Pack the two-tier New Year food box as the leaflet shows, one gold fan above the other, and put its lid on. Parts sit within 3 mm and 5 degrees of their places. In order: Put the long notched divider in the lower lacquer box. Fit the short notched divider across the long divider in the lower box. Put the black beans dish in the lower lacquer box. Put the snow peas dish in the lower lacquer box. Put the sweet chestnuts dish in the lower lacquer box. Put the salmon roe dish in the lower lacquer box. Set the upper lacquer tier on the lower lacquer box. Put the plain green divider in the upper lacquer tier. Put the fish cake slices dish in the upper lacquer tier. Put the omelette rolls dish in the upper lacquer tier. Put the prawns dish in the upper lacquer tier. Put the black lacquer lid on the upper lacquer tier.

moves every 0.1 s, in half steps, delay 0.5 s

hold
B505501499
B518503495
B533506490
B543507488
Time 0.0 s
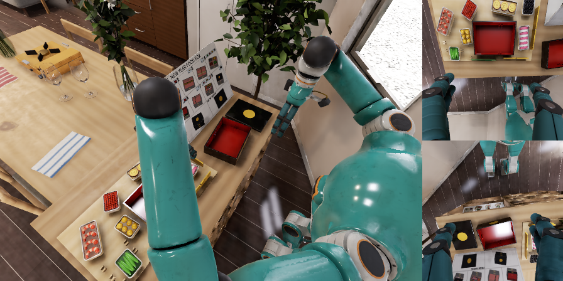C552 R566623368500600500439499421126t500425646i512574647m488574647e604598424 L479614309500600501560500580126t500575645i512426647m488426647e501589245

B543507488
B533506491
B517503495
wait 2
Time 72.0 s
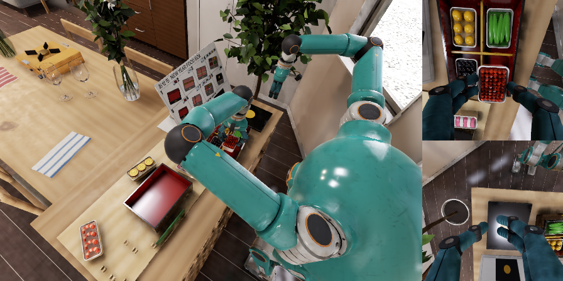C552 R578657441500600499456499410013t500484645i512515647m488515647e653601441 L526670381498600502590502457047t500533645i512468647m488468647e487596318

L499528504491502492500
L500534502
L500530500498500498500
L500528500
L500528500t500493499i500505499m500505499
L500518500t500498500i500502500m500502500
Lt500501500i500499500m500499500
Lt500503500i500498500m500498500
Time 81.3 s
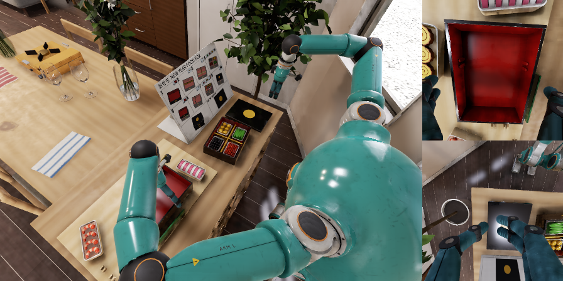C552 R578657441500600499456499410013t500484645i512515647m488515647e653601441 L458675326499600501583501444126t500591635i512408635m488408635e477604253

Lt500498501i500502501m500502501
Lt500502500i500499501m500498500
Lt500492506i500509506m500508506
Lt500491506i500510507m500509507
Lt500489506i500512507m500511507
Lt500495502i500503501m500502501
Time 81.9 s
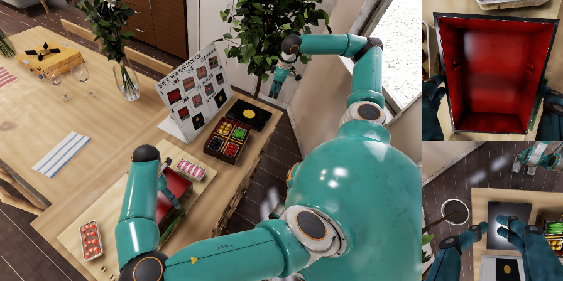C552 R578657441500600499456499410013t500484645i512515647m488515647e653601441 L458680326499600501583501444126t500587637i512413638m488413638e476605254

Lt500487505i500509503m500508503
Lt500478508i500516505m500515505
Lt500477508i500517506m500517506
Lt500477508i500518507m500517506
hold
hold
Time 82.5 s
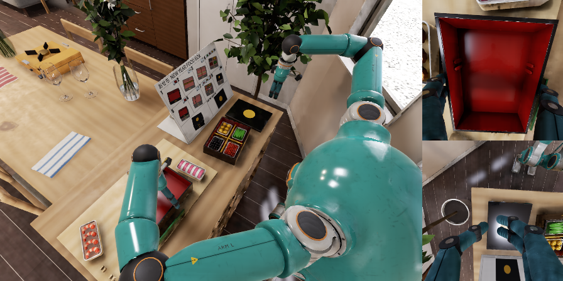C552 R578657441500600499456499410013t500484645i512515647m488515647e653601441 L458679326499600501583502444126t500583641i512417642m488417642e476605254

L500490500
L502474500
L505450507
L512434513500496500500
L519444518500472500500
L525466526500448500500
L532478533500438500500
L537480540500436500500e495486534
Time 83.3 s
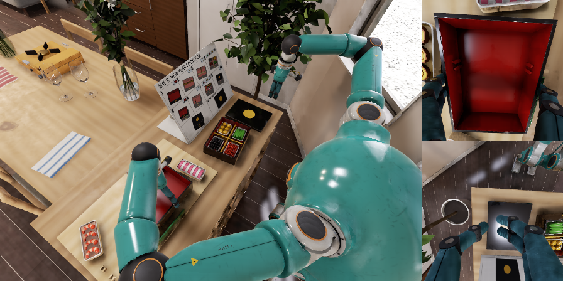C552 R578657441500600499456499410013t500484645i512515647m488515647e653601441 L459674326499600501583501444126t500582641i512418642m488418642e477604253

L545484548500436500500e495482544
L553490551500436500500e494488548
L553494551500436498500e496490550
L547494548500438498500e498488549
L546494546500438500500e500488551
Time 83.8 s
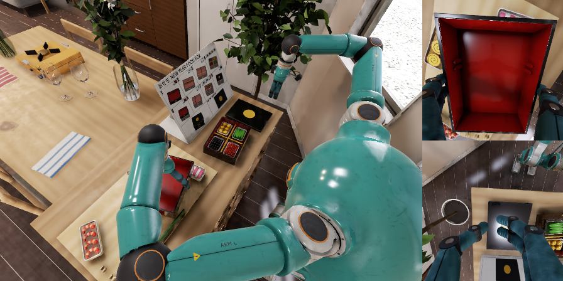C552 R578657441500600499456499410013t500484645i512515647m488515647e653601441 L465665333499600501598501479126t500581641i512418641m488418641e477601257

L546494546500436500500e501490553
L544496546500436500500e504490552
L544496546500436500500e506490552
L546496546502436500500e508490553
L546496546502436500500e512484553
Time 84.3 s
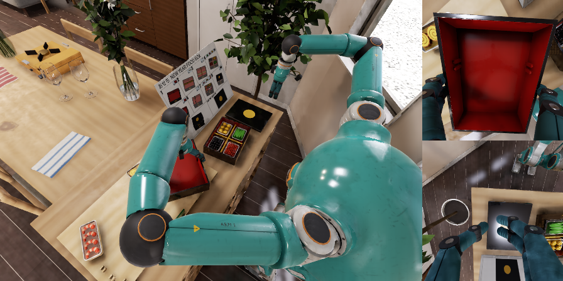C552 R578657441500600499456499410013t500484645i512515647m488515647e653601441 L480663348499600501590500544126t500581641i512418641m488418641e475597273

L544496546500436500500
L544494546500436500500
L544496544500436500500
L544496546502436500500
L546496546502436500500
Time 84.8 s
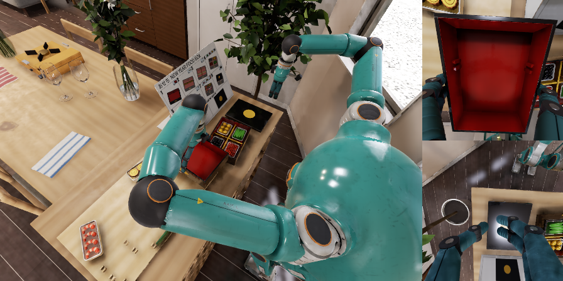C552 R578657441500600499456499410013t500484645i512515647m488515647e653601441 L491662359499600501553500585126t500581641i512418641m488418641e476595284

L546494546500436498500e528484555
L551496551500438498500e535482560
L556496558502438500500
L556498556500436500500
L551500551500436500500
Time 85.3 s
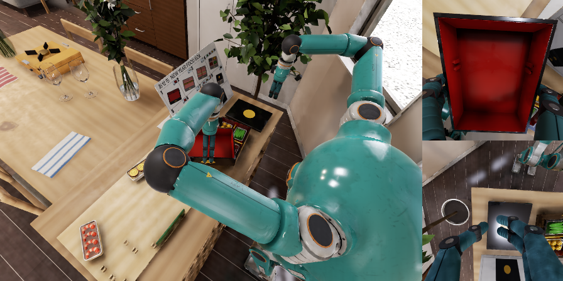C552 R578657441500600499456499410013t500484645i512515647m488515647e653601441 L504661373499600501489499599126t500581641i512418641m488418641e482591302

L542506543502436500500i500519507
L534510533502440500500
L524518523500452500500
L515522515500466500500
L507516507502482500500
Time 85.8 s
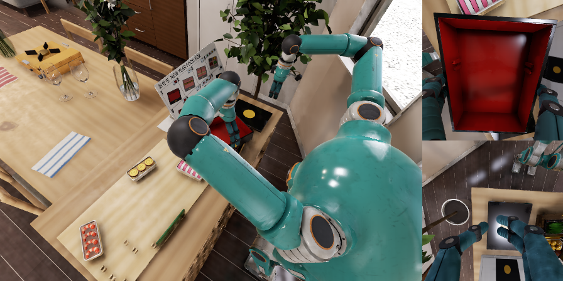C552 R578657441500600499456499410013t500484645i512515647m488515647e653601441 L519661388500600500434500575126t500581641i512418641m488418641e492587319

hold
hold
L500498500500500500500
L500498500
hold
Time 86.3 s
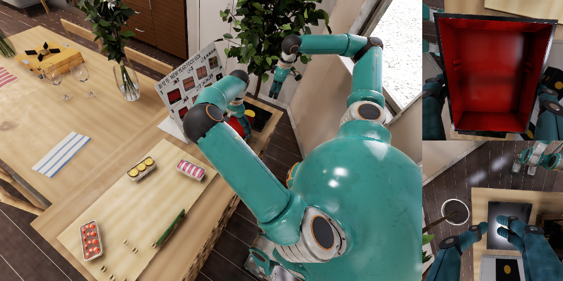C552 R578657441500600499456499410013t500484645i512515647m488515647e653601441 L525666394500600501410499544126t500581641i512418642m488418641e497588327

hold
L500506498495500497500
L500514500491500494500
L497510505
L496504509498500500500
L499502506502500502500
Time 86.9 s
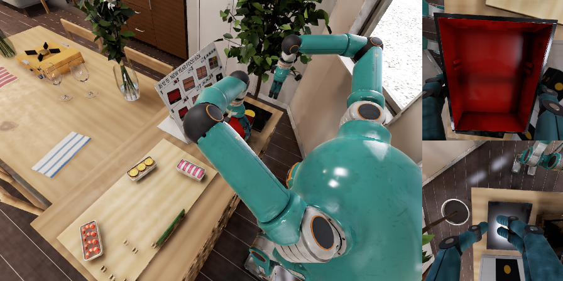C552 R578657441500600499456499410013t500484645i512515647m488515647e653601441 L525666394499600501410499543126t500581641i512418641m488418641e497588326

L502504500505500503500
L503504496
L501504496504500501500
L501502496t500479507i500520507m500516506
L500500498
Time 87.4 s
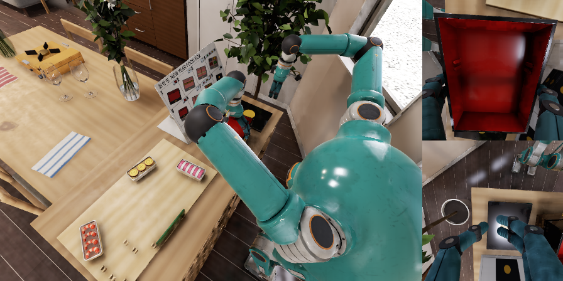C552 R578657441500600499456499410013t500484645i512515647m488515647e653601441 L524669395502600497410502543126t500581641i512418641m488418641e498591329

hold
hold
L500502500t500489504i500510504m500508503
Lt500500501i500500501m500500501
L500500500t500501499i500498499m500498499
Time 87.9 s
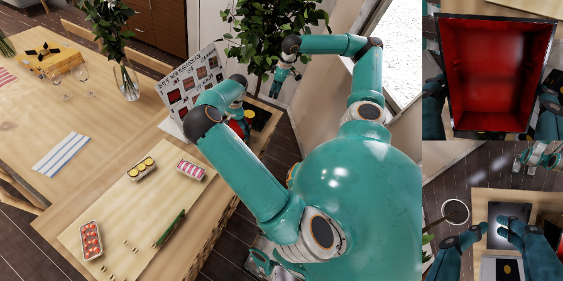C552 R578657441500600499456499410013t500484645i512515647m488515647e653601441 L525670395500600501410500543126t500582641i512418642m488418642e497590327

Lt500502498i500498498m500498498
Lt500503497i500497497m500497497
Lt500503498
Lt500503498i500498499m500498499
hold
L498484498t500502499i500499499m500499499
L497454495
L494440491i500501500m500501500
L489452482t500494503i500506503m500506503e499466475
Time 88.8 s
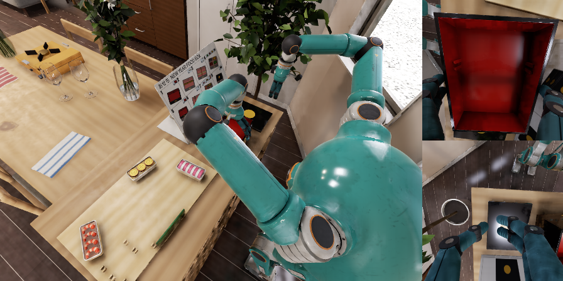C552 R578657441500600499456499410013t500484645i512515647m488515647e653601441 L525670395500600501410500543126t500587637i512414638m488414638e497591328

L485470473t500496503i500502502m500502502e493472472
L482482468498502500500i500501502m500501502e484486468
L479490463t500499502i500501502m500501502
L478496459500504500500t500497503i500504503m500504503
L475498454t500495503i500505503m500505503
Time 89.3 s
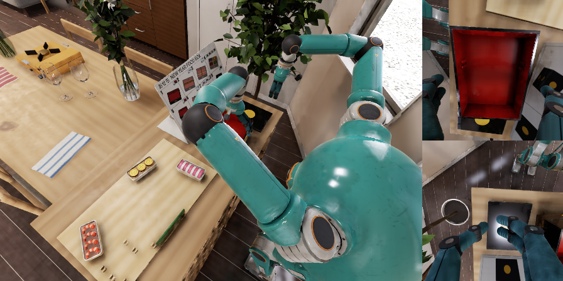C552 R578657441499600499456499410013t500484645i512515647m488515647e653601441 L523660392500600501410500543126t500588637i512415639m488415639e497585323

L471504449500502500500t500493503i500506503m500506503
L468508447t500494503i500506503m500506503
L470512447498502500500
L471512449498504500500t500492502i500510502m500510502
L473510452i500505501m500505501
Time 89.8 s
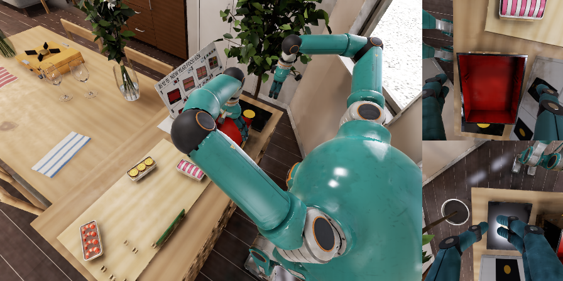C552 R578657441499600499456499410013t500484645i512515647m488515647e653601441 L517657382500600501411500545126t500583642i512419642m488418642e491582313

L473510452500502500500t500495503i500505503m500505503
L473510452t500503500i500505501m500505501
L473510452500502502500t500496499i500507500m500507500
L473510452500504500500t500490499i500509499m500509499e490500449
L473510452t500489499i500509499m500509499
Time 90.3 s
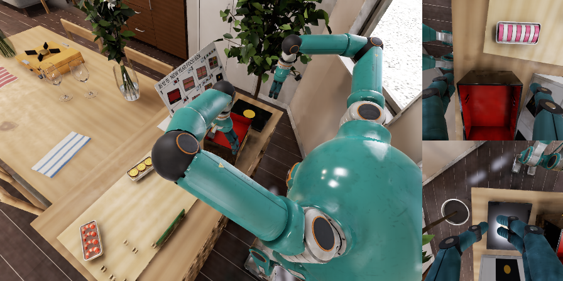C552 R578657441499600499456499410013t500484645i512515647m488515647e653601441 L509660367500600500412500547125t500572645i512429646m488429646e484583299

L473510452500502500500t500491500i500504500m500504500
L473512452t500493500i500505500m500505500
L473510452498502500500t500493500i500505500m500505500
L473510452498504500500t500493500i500505500m500505500
L473510452t500494500i500505500m500505500
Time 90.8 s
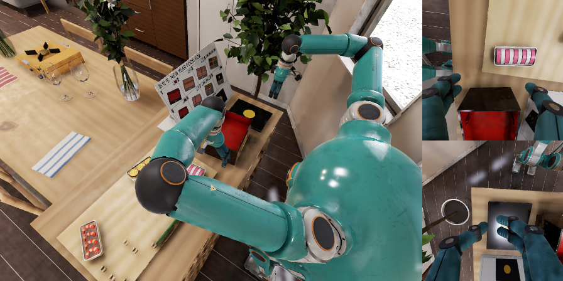C552 R578657441499600499456499410013t500484645i512515647m488515647e653601441 L502662354500600501413500549106t500563646i512440647m488440647e481584284

L473510454500502500500t500493500i500505500m500505500
L473510452500502500500i500505500m500505500
L473510452500502500500t500494500i500505500m500505500
L473510452500502502500t500495500i500505500m500505500e508508449
L473510452500502502500t500494500i500511500m500511500
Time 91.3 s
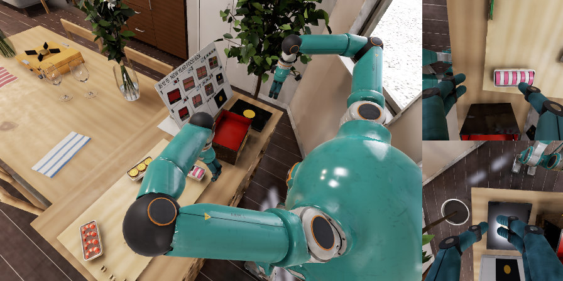C552 R578657441499600499456499410013t500484645i512515647m488515647e653601441 L494665340500600501414500551088t500552646i512447647m488447646e479588269

L475510454500504500500t500494500i500505500m500505500
L473512452t500494500i500505500m500505500
L470512449500502500500i500505500m500505500
L467514442500502500500t500496500i500511500m500511500
L464516434500502500500t500495500i500505500m500505500
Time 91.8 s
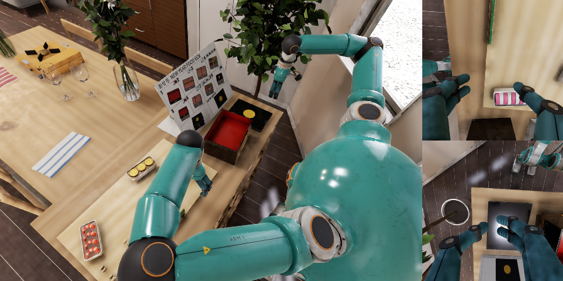C552 R578657441499600499456499410013t500484645i512515647m488515647e653601441 L487668327500600501415499553071t500544646i512456646m488456646e481591254

L464516436500502500500t500495500i500505500m500505500
L468516445500502500500t500495500i500505500m500505500
L473516454500504500500t500495500i500510500m500511500
L479514463t500494500i500505500m500505500
L485514474t500492500i500505500m500505500
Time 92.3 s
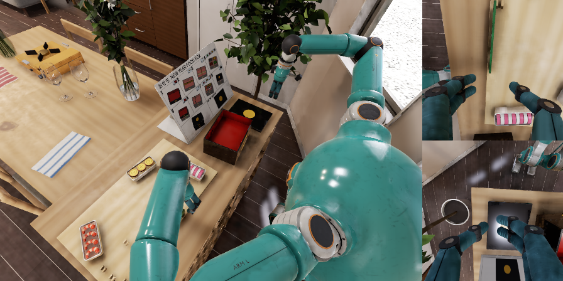C552 R578657441499600499456499410013t500484645i512515647m488515647e653601441 L478672311500600501417499555053t500536646i512466647m488466647e486597238

L493514486t500494500i500505500m500505500
L497510493t500494500i500505500
L498504498500502502500t500498500i500502500m500502500
Lt500492498i500505499m500505499
L500500500500500500500t500498500i500502500m500502500
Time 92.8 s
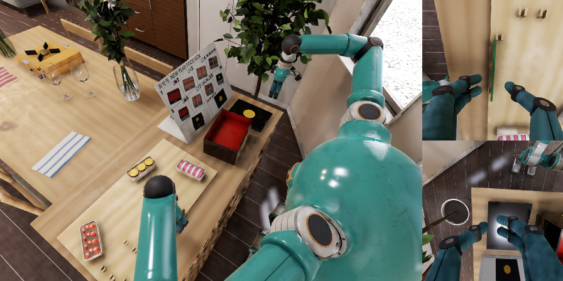C552 R578657441499600499456499410013t500484645i512515647m488515647e653601441 L472676299500600501418499557036t500527646i512474647m488474647e491601228

Lt500494498i500504499m500504499
Lt500502500i500500501m500500501
hold
Lt500503501
hold
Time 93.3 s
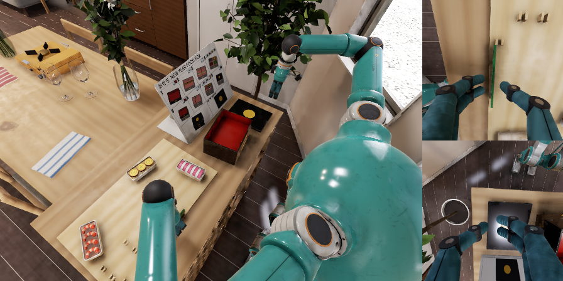C552 R578657441500600499456499410013t500484645i512515647m488515647e653601441 L471677298500600501418499558022t500519645i512480646m488480646e491601227

hold
L500510502t500499500i500502499m500502499
L500520502t500496499i500505499m500505499
L498530502t500499500i500502499m500502499
L500534500t500496499i500504499m500504499
L500524500t500498500i500502500m500502500
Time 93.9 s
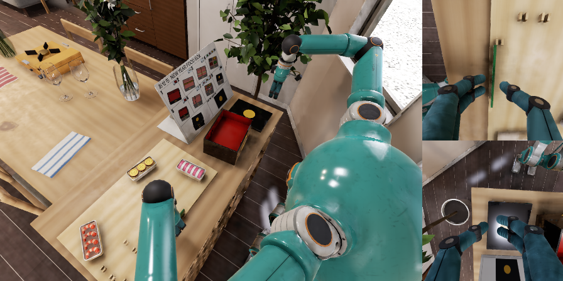C552 R578657441500600499456499410013t500484645i512515647m488515647e653601441 L471677298500600501418499557024t500521645i512480647m488480647e491601227

Li500502500m500502500
Lt500494498i500505499m500505499
Lt500500501i500500501m500500501
Lt500497499i500503499m500503499
Lt500498502i500503501m500503501
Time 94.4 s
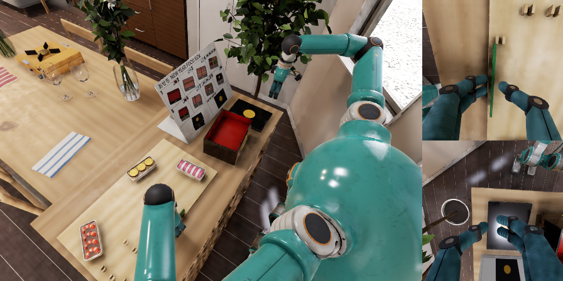C552 R578657441500600499456499410013t500484645i512515647m488515647e653601441 L471684299500600501418499558016t500517645i512484646m488484646e490602229

Lt500497501
Lt500497501i500503501m500503501
Lt500495500i500505500m500505500
Lt500495500i500505500m500505500
Lt500500499i500503500m500501500
Lt500495498i500504498m500504498
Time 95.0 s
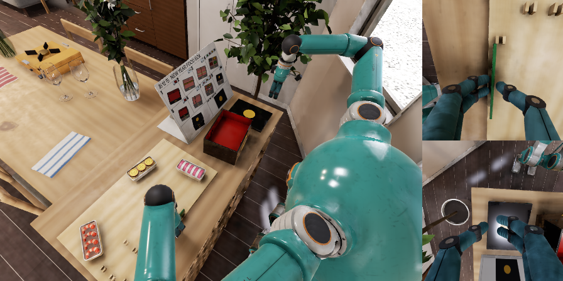C552 R578657441500600499456499410013t500484645i512515647m488515647e653601441 L471684299500600501418499557008t500513645i512488646m488488646e490602229

Lt500490495i500507496m500508496
Lt500486493i500509495m500510495
Lt500487494
Li500509496
hold
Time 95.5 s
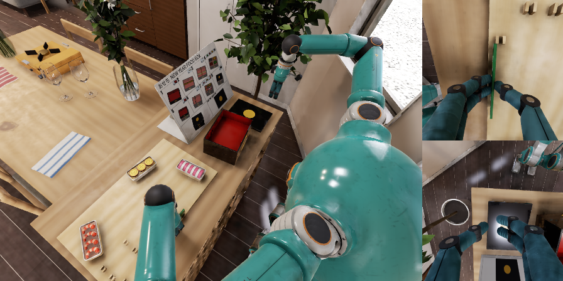C552 R578657441500600499456499410013t500484645i512515647m488515647e653601441 L471684299500600501418499557003t500511646i512491647m488491647e490602229

hold
L500488500
L502476502500502500500
L507470514500512500500
L518470530498524500500
L536466562498534500500e473476552
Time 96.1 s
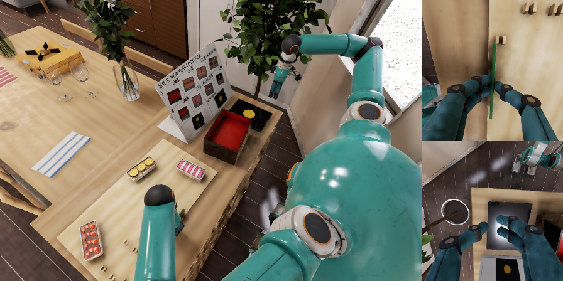C552 R578657441500600499456499410013t500484645i512515647m488515647e653601441 L471684299500600501418499557000t500509645i512492646m488492646e490602229

L553462592498538498500
L558462606498540498500
L560466606498542498500
L560466608500546498500e479460616
L562464608500548498500
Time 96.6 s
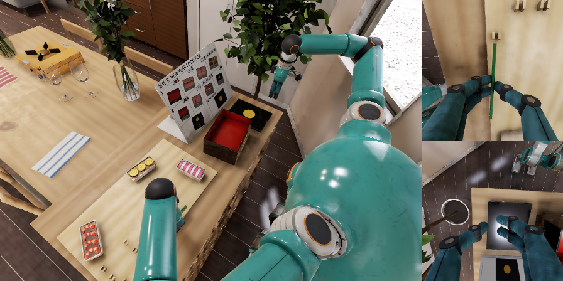C552 R578657441500600499456499410013t500484645i512515647m488515647e653601441 L474678304500600500426500567000t500509645i512492646m488492646e487599234

L562464608500548500500
L562466608500550500500
L562466608498550498500e516478622
L562466606498548498500e527482620
L562466608500546500500e534488615
